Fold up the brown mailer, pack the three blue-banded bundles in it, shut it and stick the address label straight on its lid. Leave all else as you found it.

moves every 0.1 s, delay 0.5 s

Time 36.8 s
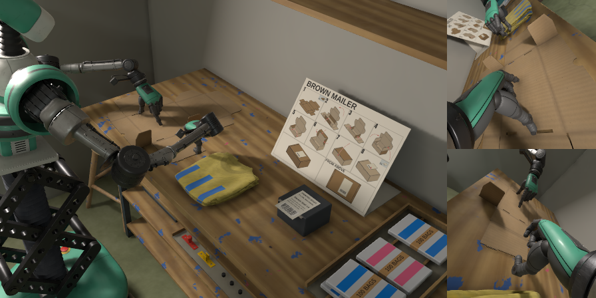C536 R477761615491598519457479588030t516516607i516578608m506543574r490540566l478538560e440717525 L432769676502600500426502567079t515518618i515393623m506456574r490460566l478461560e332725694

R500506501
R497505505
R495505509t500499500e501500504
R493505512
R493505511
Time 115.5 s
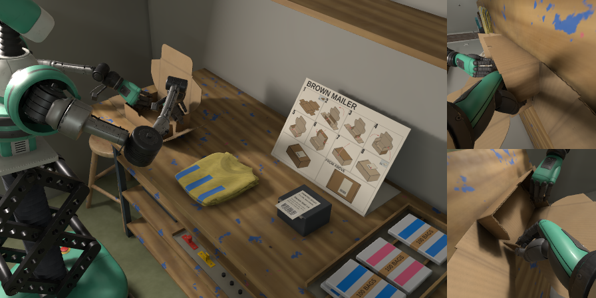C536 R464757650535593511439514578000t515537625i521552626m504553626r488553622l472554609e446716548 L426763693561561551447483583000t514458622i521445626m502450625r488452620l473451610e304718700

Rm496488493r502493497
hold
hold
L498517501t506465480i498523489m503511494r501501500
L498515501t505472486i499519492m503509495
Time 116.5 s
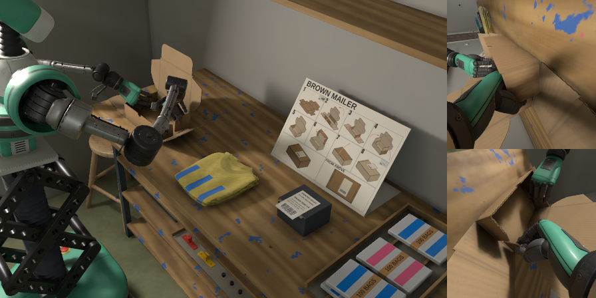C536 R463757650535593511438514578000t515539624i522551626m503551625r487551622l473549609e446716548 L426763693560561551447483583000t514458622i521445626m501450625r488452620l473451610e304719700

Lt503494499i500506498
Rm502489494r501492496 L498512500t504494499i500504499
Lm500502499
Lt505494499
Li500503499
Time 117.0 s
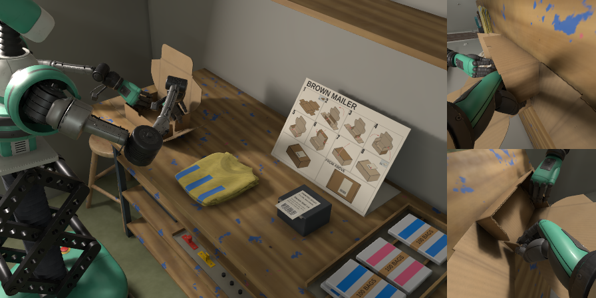C536 R464757650535593511438514578000t515539624i522551626m503551625r487551622l473549609e446716548 L426764693560562551447483583000t512461623i521445626m503449626r488451621l473451610e304719700

R499504498503500496500 Lr499499500
R497506496507499491500 Lt505494499
R495509495509499489500
R494511496508499490500
R496510497505499494500 Li500502499m500501499
Lt501494499
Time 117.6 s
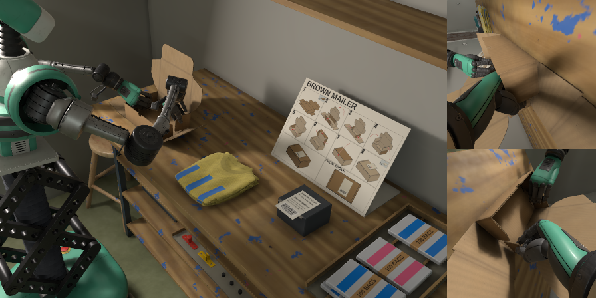C536 R464757650535593511438514578000t515539624i522551626m501551625r487551622l473549609e446716548 L426764693560562552447482583000t510463624i521446626m504450626r488451621l473451610e304719700

R500504500500500499500t504540476 Lt499495499
hold
hold
Ri497475486 L500507502
Rt502531484i498480490m503491495r501495498 L500508502t499485495i499508497m501505498r501501500
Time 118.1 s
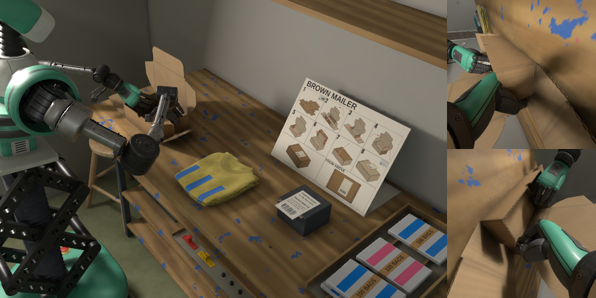C536 R462759649547585522439514578000t515539624i522551626m502550625r487549621l473549609e444718540 L425765693559563551446483583000t514463624i521446625m504450626r487450621l473451610e304719700

Rt500511496i499493497m501497499r501498499 Lt501471487i499515494m501508496r501503499
Rt500499500i501500500m500501500r500501500 L499508502t505459476i498522489m501512493r501504498
Ri501501500m499501500r500502500l500502500 Li498522488m501512493r501504498
R501503500t500499500i501502500m499502500r500502500l500503500 Lt504460476i497523488m501513493
Rt500499500i500503500m499503500r500503500l500504500 Lr500502499
Rt501496500i500508500m499507500r499507500l500507500
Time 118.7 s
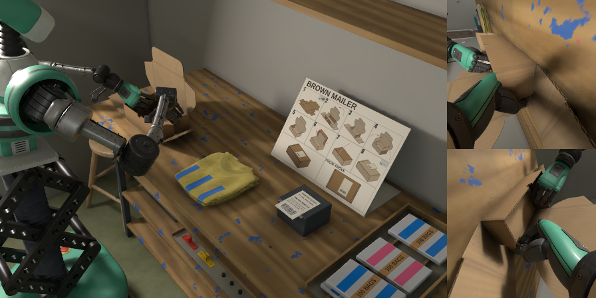C536 R462759649548585523439514578000t515539624i520551626m502550625r487549621l473549609e444718540 L425766693558563551446483582000t513462624i521447625m504450625r488450621l473451610e304720699

Rt501490500i500513500m501510500r500511500l499513500 Lt504461477m504513492
Rt500487500i500514500m500513501r500516500l500517500
Rt500491500m502510500
Rt500497500m502507500r501508500l500508500
Rl500503500 Lt503461477
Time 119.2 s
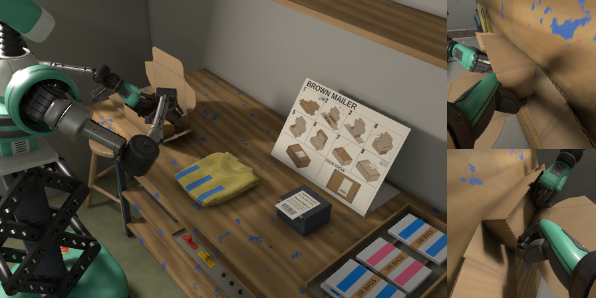C536 R462760649548585522439514578003t515536624i522554626m501553625r487552621l473553609e444718540 L425766693558563551446483582000t513460624i521447625m502451625r488453620l473451610e304720699

Rm501502500
hold
Rm501500500 Lt502461477m503514492
hold
hold
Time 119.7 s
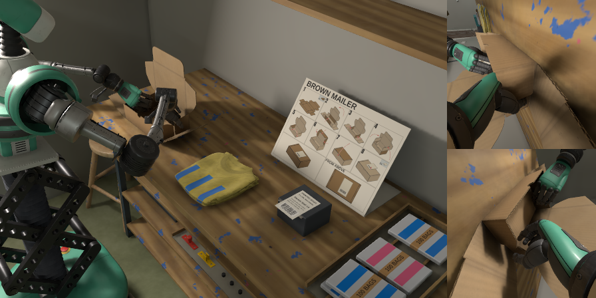C536 R462760649548585522439514578030t515524624i522570626m503569625r487569621l472571609e444718540 L425766693558563551446483582000t513460624i521447625m502451625r488453620l473451610e304720699

hold
R500497500 Lt501461477m501513492
R499482499
R500466497500500501500t500503500i499496500m500498500r500498500l500497500
R503460491502500506500t500504499i499497499m500499500r500496500l500496500
R508465484503501512500t501516496i499491498m500496499 Lt500461477r501502499
R515474476504501519500t499502500i500498500m500497500
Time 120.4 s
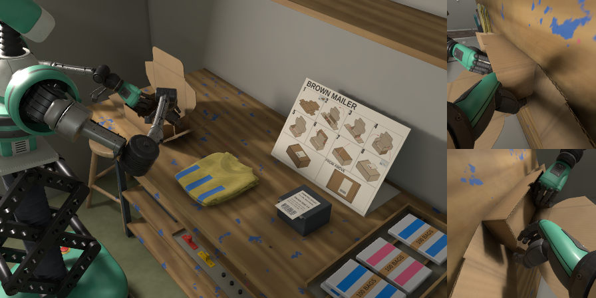C536 R462760649548585522439514578030t515524625i522570626m504570625r488570621l473572609e444718540 L426766693558563551446483582000t512460624i521447625m504450625r488453620l473451610e304720699

R520480472505501525500t500508498i500495499m500498499
R522483469507501528500t499494502i501502501m500500501
R522484469507502528500m500499501e497495483
R522484469507502528500 Lt499461477
R522485469507502527500i500501500
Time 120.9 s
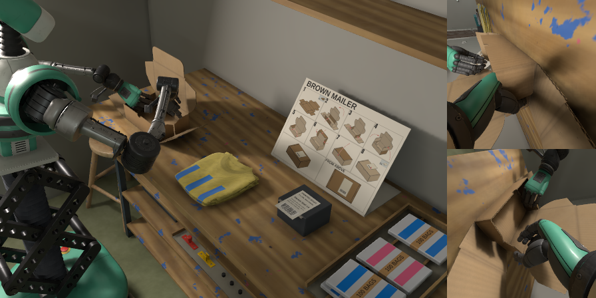C536 R462746645542588524438508578021t516530623i521565625m504568625r488567621l472568609e446713536 L425766693558563551446483582000t512460624i521447625m504450625r488453620l473451610e304720699

R520491471508501525500
R518499474510502522500
R514512479513503517500
R512522483515504512500
R511530485515504509500
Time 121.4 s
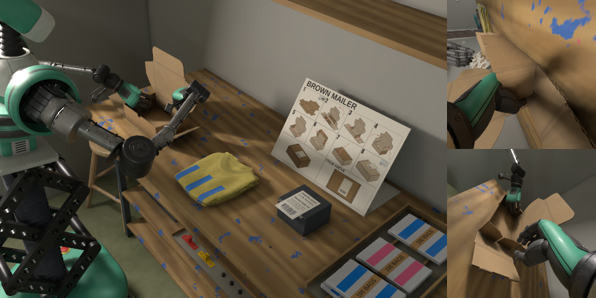C536 R470736631501594534445472578020t515529624i521565625m504565626r488566621l472568609e444710527 L425766693558563551446483582000t512460624i521447625m504450625r489453620l473451610e304720699

R512533485514503508500e491518505
R513537485511502507500e494516512
R513539486509501505500e497514519
R506535494506500503500
R498527502
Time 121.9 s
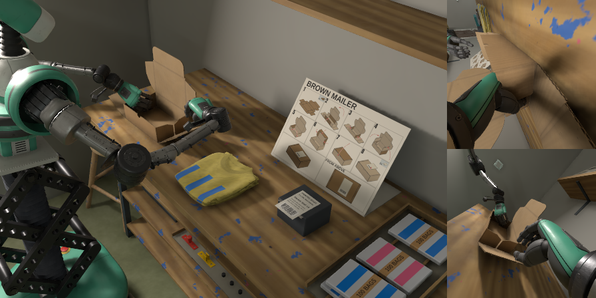C536 R477737619473580553462440571021t515529624i521565625m504565626r488566621l472568609e440716524 L425766693558563551446483582000t512460624i521447625m504450625r489453620l473451610e304720699

R496514505500500501500
R498506503
R500501501500500500500
R500500501
hold
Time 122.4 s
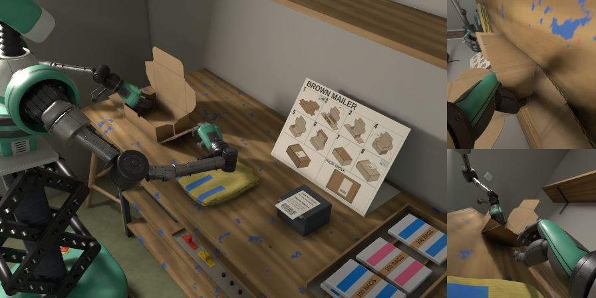C536 R483754612467565569471424558021t515529624i521565625m504565626r488566621l472568609e438724531 L426766693558563551446483582000t512460624i521447625m504450625r489453620l473451610e304720699

hold
hold
R500499500
hold
hold
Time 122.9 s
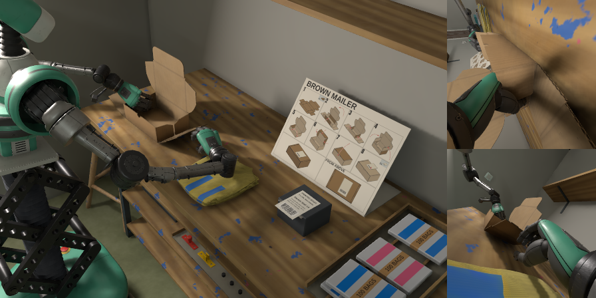C536 R482758613466564569472423557021t515529624i521565625m504565626r488566621l472568609e437726533 L425766693558563551446483582000t512460624i521447625m504450625r489453620l473451610e304720699

hold
R494499509
R488496517500499500500
R484488521500497500500
R486479519500495500500
R485476520498493499500
R484478522497491498500t500497500i500502500m500503500r500502500l500502500e508492507
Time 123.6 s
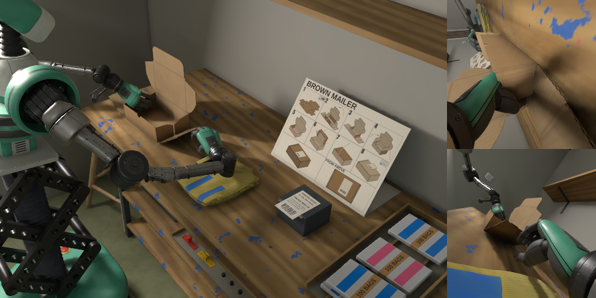C536 R482757613466564569472423558021t515529624i521565625m504565626r488566621l472568609e437725532 L425766693558563551446483582000t512460624i521447625m504450625r489453620l473451610e304720699

R481487524494490496500t500492500i500508500m500508500r500508500l500508500
R481494525492489495500t500488500i500513500m500513500r500512500l500512500
R482502525491490494500i500510500m500512500
R484506525492492494500m500509500
R486506522494496495500m500505499
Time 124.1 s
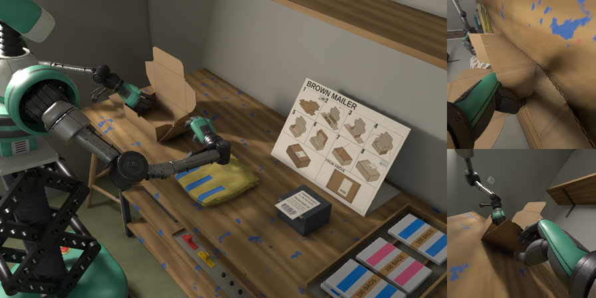C536 R475750622463565566468424556021t515529624i521565625m504565626r488566621l472568609e437726532 L425766693558563551446483582000t512460624i521447625m504450625r489453620l473451610e304720699

R487503521496498496500
R488502518
R489503516
R492504510m499501501
Ri499504501
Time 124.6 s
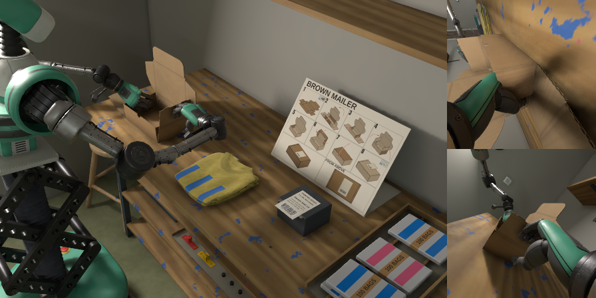C536 R466749633459576551452435559046t515517625i521577625m504579625r488578621l472580609e441723540 L425766693558563551446483582000t512460624i521447625m504450625r489453620l473451610e304720699

R498502503i500506501m499500501
Ri500507501m500500501
Ri500507501m500500501
R497505504i500507501
R495509508498500499500m500500501
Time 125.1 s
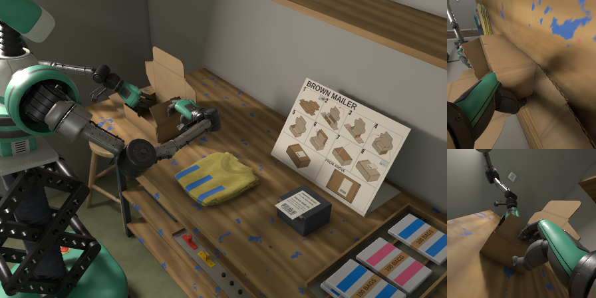C536 R461750641461579547449439560045t515516624i521573625m504580624r488578621l472580609e441724544 L426766693558563551446483582000t512460624i521447625m504450625r489453620l473451610e304719699

R493512511494500495500i500504500e502497502
R494513510490501491500i500498500e505493500
R496512508489502487500i500496499
R497511508492503484500
R498510508494504482500
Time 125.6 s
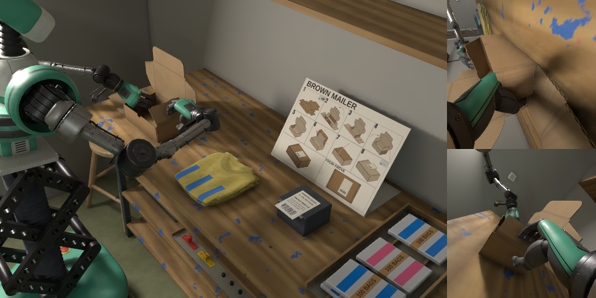C536 R460750641461579547449438560047t515516624i521578626m504578625r488578621l472580609e440724544 L425766693558563551446483582000t512460624i521447625m504450625r489453620l473451610e304719699

R500509508496504481500i500499500m501499500
R502509507497503481500m501499499
R503508507497503481500m500499499
R504509506497502481500t501503499m500498499r500495500l500495500
R504510505498501481500t501508499i500496500m500497500
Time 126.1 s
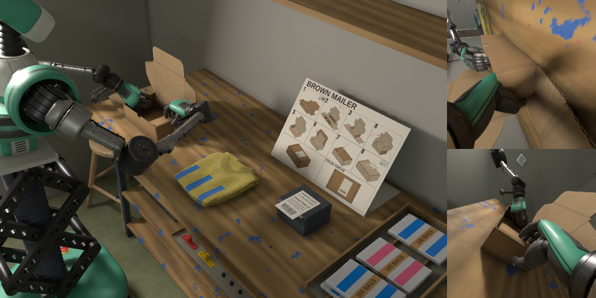C536 R458756645475589537442455568048t515516624i521579625m504580626r488578621l472580609e442722544 L425766693558563551445483582000t512460624i521447625m504450625r489453620l473451610e304720699

R505511504498499481500
R505510505498499481500i500495500m500498500r500498500l500498500
R504508504498499484500t500504500i500495500m500497500r500497500l500498500
R503505502499499491500i500495500l500498500
R502504500t500503500i500495500m500497500r500497500l500497500
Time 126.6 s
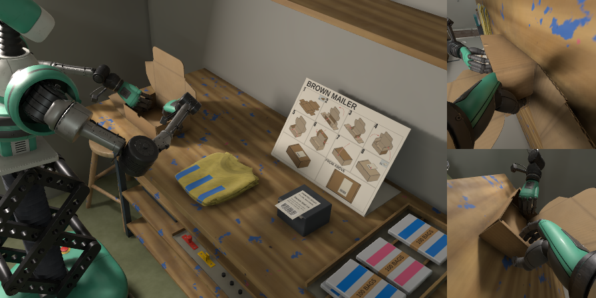C536 R460760648507594532435480573047t515517624i521580625m504578625r488577621l472579609e443719541 L425766693558563551445483582000t512460624i521447625m504450625r489453620l473451610e304720699

R502503499500499499500t500504499i500494499m500497499r500497500l500497500
R501503499500499499500t500505499i500494499m500497499r500497500l500497500 Lt499461477i498522489m501514492
R501503500499499498500t500506499i500494499m500497500l500497500
R501503500t500506499i500494499m500497500r500498500
R501503499t500506499i500493499m500497500
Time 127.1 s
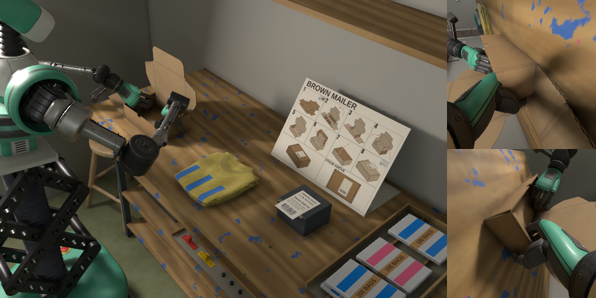C536 R462764650532590530431501573034t516525624i521576625m504574625r488571621l472574609e444719540 L425766693558563551446483582000t512460624i521447625m504450625r489453620l473451610e304720699

R502503498501500500500t500507498i500492499m500497499r500498500l500498500 Lm500513492
R503503497502500502500t501508498i500491499m500496499
R504503497506500505500t501508498i500490499
R504503496510501508500t501509497i499489498m500495499r500499500
R504504496513502510500t501510497i499488498m500494499r500498500l500499500e493507487
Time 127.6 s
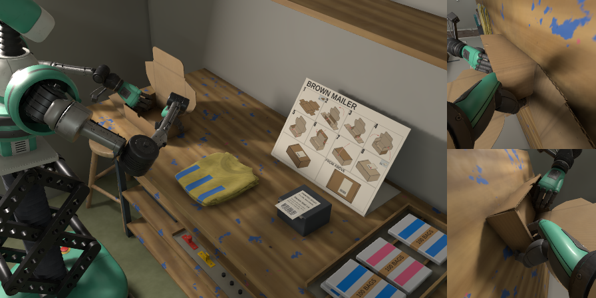C536 R462765649534589530430503572025t516531623i521572625m504570625r488568621l472569609e443719540 L425766693558563551446483582000t512460624i521447625m505450625r489453620l473451610e304720699

R504503496514502511500t502511497i499487497m500493498
R504503497511502509500t503511497m500492498r500497499l500498500
R504502498506501505500t504512496i500487496m500491497r500495498
Rt504513496i500486497r500494498
Rt505514496m500490497l501498500
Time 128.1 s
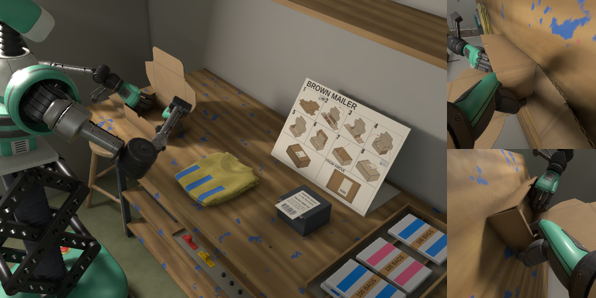C536 R463765649529588537431492572021t515534622i521571625m504569625r488566621l472567609e442720537 L425766693558563551445483582000t512460624i521447625m505450625r489453620l473451610e304720699

Rt505515495i499486496
R502502500t505516495i499486496m500491497l500497500
Rt505517494m500491497r501494498
Rt505518493i499487496m500491497
Rt506520492i499487496m500491497l501496499
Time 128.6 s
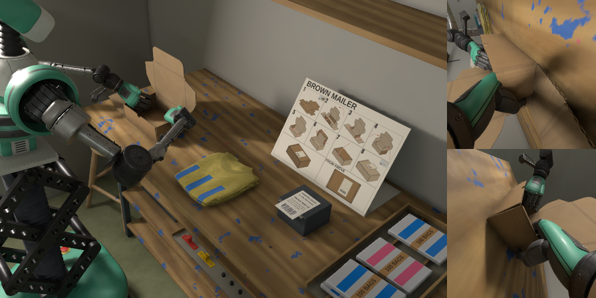C536 R463765648520585550433475570018t514536622i521569625m504569625r487567622l472567609e439723534 L425766693558563551445483582000t512460624i521447625m505450625r489453620l473451610e304720699

hold
Rt506521491i500487496m501491497
Rt506523491i500487496
Rt506524490i500487496m500491497r500496499l500497500
Rt506524489i499487496r500496499
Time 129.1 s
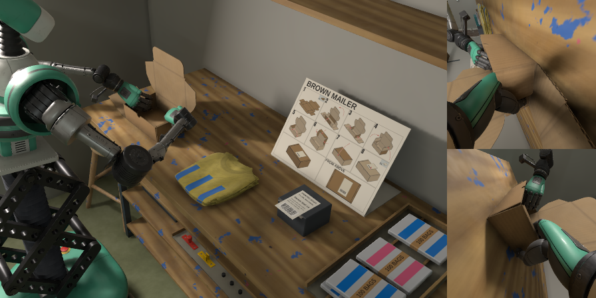C536 R463765648520584550433475570012t514537622i521565625m504565625r488565621l472566610e439723534 L425766693558563551446483582000t512460624i521447625m505450625r489453620l473451610e304720699

Rt506525488i499488496m500491497r500496499l500495499
R500501502500501500500t505519492i499491497m500494498l500496499
R499501503496500498500t502507498i500498499m500499499r500499500l500499500
R498501504491499495500t500499500i501502500m500501500r500501500l500501500
R497501505488499493500t500499500i501502500m500502500r500502500l500502500
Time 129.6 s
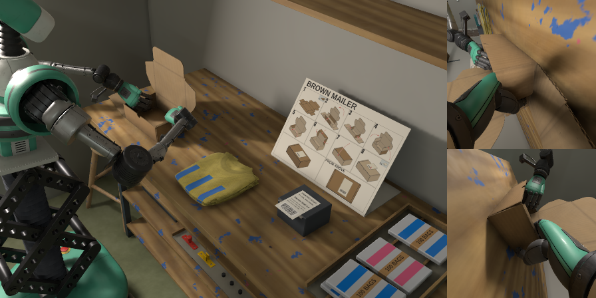C536 R463765648520584550433475570005t515540622i521560624m504561624r488563621l472566609e439723534 L425766693558563551446483582000t512460624i521447625m505450625r489453620l473451610e304720699

R496500506488499492500t500498500i500502500m500503500r500503500l500503500
R496500506488499492500t500498500i500503500m500503500r500504500l500504500
R496499505488499492500t501494502i500502502m500499501r500499501l501496500
R497499504492499494500t501495502i500500502m500497501r500497501
Ri500498501l500494500
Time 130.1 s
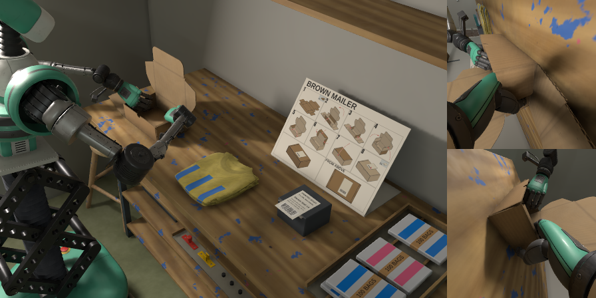C536 R463765648523586545432482571006t515539622i521560624m504561624r488562621l472565609e441721535 L425766693558563552445483582000t512460624i521447625m505450625r489453620l473451610e304720699

R501501501500500500500t500498500i500494500m500495500r500495500l500495500
R501500500t500499500i500494500m500495500r500495500l500495500
R501500500501500501500i500494500m500495500r500495500l500495500
R501500500501500500500i500494500m500495500r500495500l500495500
R502501500501500500500i500494500m500495500r500495500l500495500
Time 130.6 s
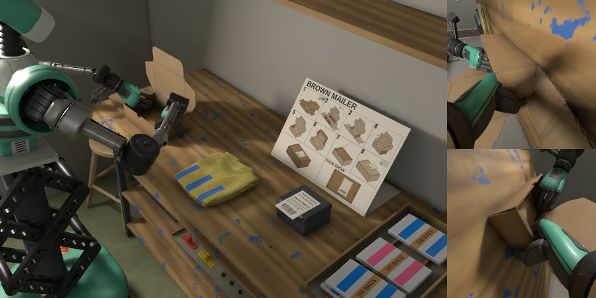C536 R462765649535590528430505572016t515531624i521563626m504562625r488564622l473565609e444718541 L425766693558563551445483582000t512460624i521447625m505450625r489453620l473451610e304720699

R502501500501500500500t500504499i499496498m500499499r500493500l500494500
R503501499503500502500t502518495i499490496m501497498r500494500
R503501497505500504500t504531487i498483491m501493496
R503501497509501507500t505539479i498477487m501489494r501493497
R504500497512502509500t505537480r501491495l501498499
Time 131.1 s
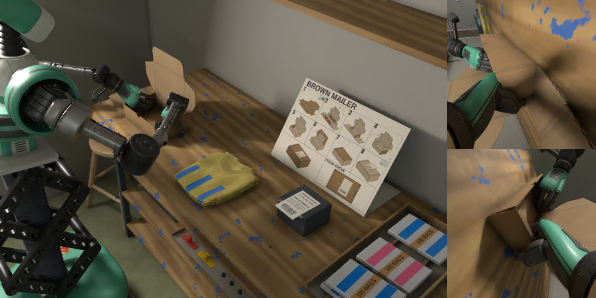C536 R462765649535589529430504571011t515529624i521556626m504555625r488557622l473557609e444718540 L425766693558563551446483582000t512460624i521447625m505450625r489453620l473451610e304720699

R504500497514502511500t505538480i501475488m501487494l502496498
R505501497514502511500t505537480i499476488r502490495
Ri498477488m499487493
R504501499505503503500
R504501500 Li498521490m500513493r500504498
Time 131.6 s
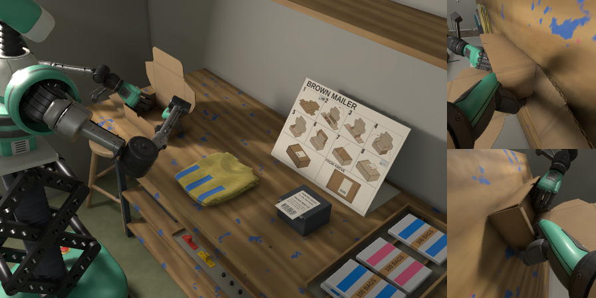C536 R463765649530589535430496571003t515535623i518553625m504553625r487552623l472552610e443719538 L425766693558563551446483582000t512460624i521447625m505450625r489453620l473451610e304720699

hold
hold
Lt499461477i498522489m503515491
hold
R504502500504503499500t505532486i498482492m503491495r501490495l502492498
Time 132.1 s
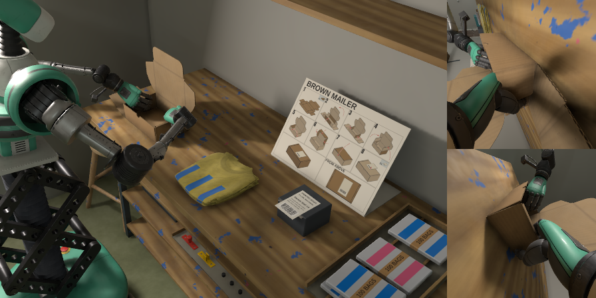C536 R462765648520585549432476570003t515535623i521552625m503553625r487554623l472557611e439723534 L425766693558563551446483582000t512461624i521447625m506450625r489452620l473451610e304720699

R503503499507505493500t504524491i499486494m502493496r501491496l502493498e496500487 Li497520490m501514492r501505498
R503504498509506489500t503518494i498490496m501494497r501492496
R502505498510507487500t502514496i497492496m500494497
R502507498509506489500t502511497i498493497m501495497 Lm500513493
R503510498t502510498i500495498
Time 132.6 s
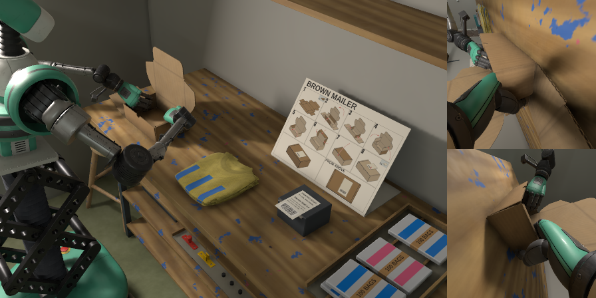C536 R462765648520585549432476570003t514535623i521552625m502553625r487554623l472557611e439723534 L425766693558563551446483582000t511461624i522447625m504450625r488453620l473451610e304719699

R504512498t501509498i500496499m500496498
Rt500510497i500494498m500496498r501493497l501493498
Rt500510497r501494497
Rt501509498
hold
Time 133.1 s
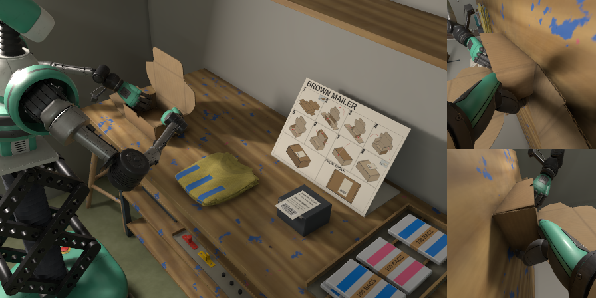C536 R462765648536575555433480572005t515534624i520553625m504554626r486555624l472558611e437723528 L425766693558563551446483582000t511461624i522448625m505450625r488453620l473451610e304719699

R503512498503502496500t501508498i499495498
Lm501514492r501506497
hold
Ri500495498
R504513498m500497498
R504514498 Lr502507497
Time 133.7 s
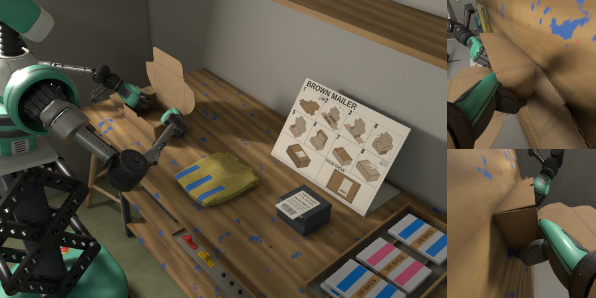C536 R462766648536575555434479572005t515533624i521553626m504554626r486556624l472559611e437723528 L425766693558563551446483582000t511461624i522448625m504450625r488453620l473451610e305720699

R503515498
R503516498
hold
hold
hold
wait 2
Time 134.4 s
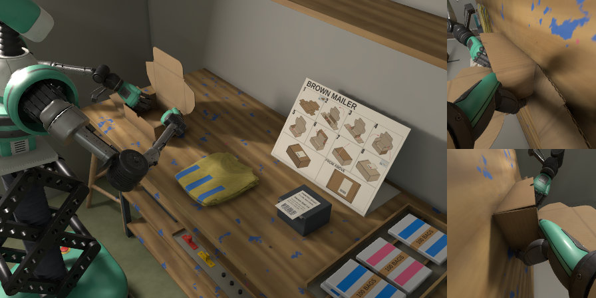C536 R462766648536575555434479572005t515533624i521553625m504555626r486556624l472559611e437723528 L425766693558563551446483582000t511461624i522448625m504450625r488453621l473451610e305720699

R503514499500501494500t501513496i499492497m501495498 Lt497466481i497516492m501512493r501506497
R502512499497501491500t502518494i499489496m501493497r502493497 Lt497475489i498511495m501508496r501504498
R502509500496501489500t502518494 L500507501500498501500t498491497i498504499m500503499r500501499
R501508501496501489500t502518494 L500506501499495503500t500498500i497498501m500498501r500499500
R502507500i499488495 L501504501498493504500t500499499i500497500m500498500r500498500l500498500
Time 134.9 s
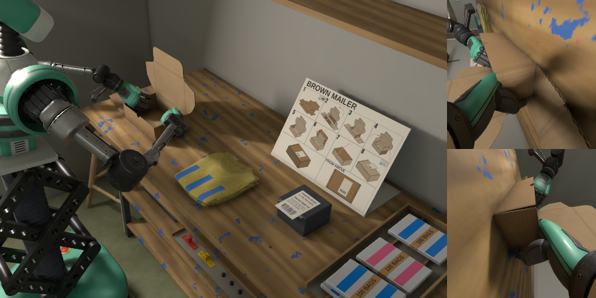C536 R462766648536575555434479572005t515533624i521553625m504555626r486556624l472559611e437723528 L425766693558563551446483582000t511461624i522448625m504450625r488453621l473451610e305720699

Rr501495498 L502502501497493504500t501500499i500497500m500497500r500498500l500497500
L502500501496493505500t501500499i500496500m500497499r500497500l500496500
L502496500495493506500t502504500i500492501m500492500r500492501l500494500
L499483498491492507500t503510500i500486500m500487500r500485501l500487500
L495467496486492508500t503503500i499496500m500495500r500491501l500495500
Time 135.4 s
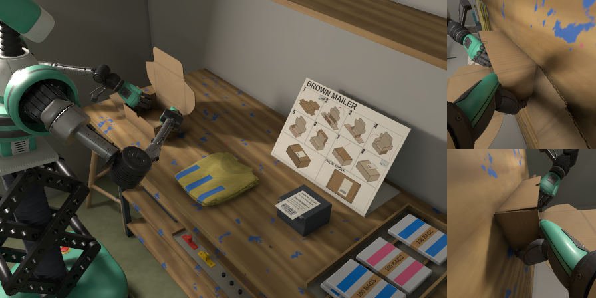C536 R462766648543576548433492573004t515534624i521553626m505554625r487554623l472555610e439721529 L425766693554565553443483580001t510465625i522448625m504450626r488453620l473451610e305720699

L492458495483493508500t502504500i499495500m500494500r500491500l500491500
L490460497481494507500t501500500l500493500
L484469507478496505500
L479477519475499502500
L475482526473500499500
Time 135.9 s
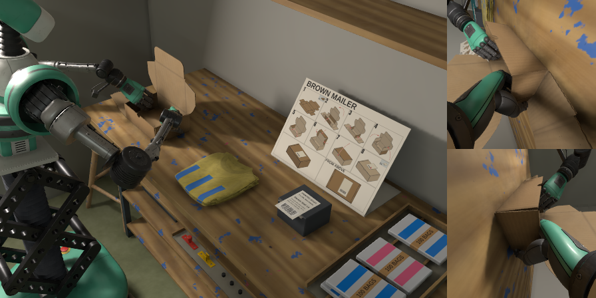C536 R463766648544576548433493574004t516534624i521553626m505553625r488553623l472554610e439721529 L424762692541576551434485574018t513471624i522437625m504439625r488440621l473440610e309721699

L475484527473500498500
L475484527473500498500
L476484526473500499500
L476484526473500499500
Rt500519493r500497499l501498499 L477486524475500499500
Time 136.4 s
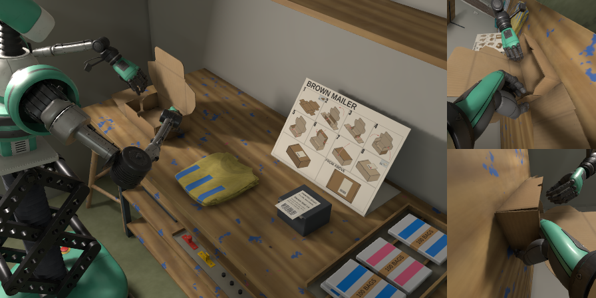C536 R463766648544576548433493574004t516534624i521553626m505553625r488553623l472554610e439721529 L416746694532592522430507572022t514472624i521435625m504435625r488434621l473432610e305714703

L485491516483501499500
hold
hold
hold
hold
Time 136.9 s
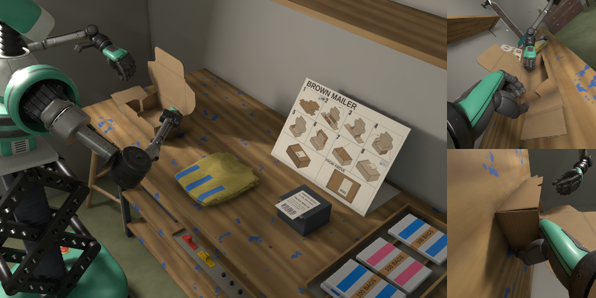C536 R463766648545576548433493574004t516534624i521553626m505553625r488553623l472554610e439721529 L403737705535591479431540561022t515472624i521435625m504435625r488434621l473432610e296711702

hold
hold
L501500499
hold
hold
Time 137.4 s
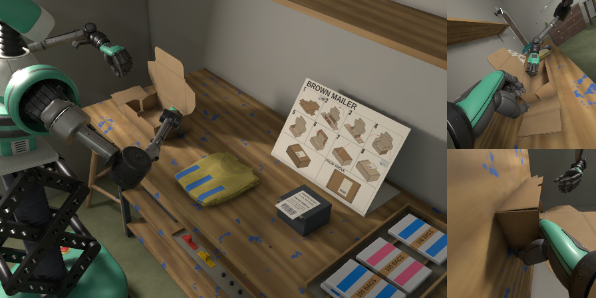C536 R463766648545576548433493574004t516534624i521553626m505553625r487553623l472554610e439721529 L400735707536588469432547557022t515472624i521435625m504435625r488434621l473432610e296712702

hold
L494518515498499498500t500496500i500505500m500505500r500504500l500505500
Rl501499500 L487535530496499495500
L482546537494499494500t500496500i500505500m500505500r500504500l500506500e506516494
L484546534494499493500t500496500i500505500m500505500r500504500l500506500e512516494
L488548524494499493500i500505500m500505500r500504500l500506500
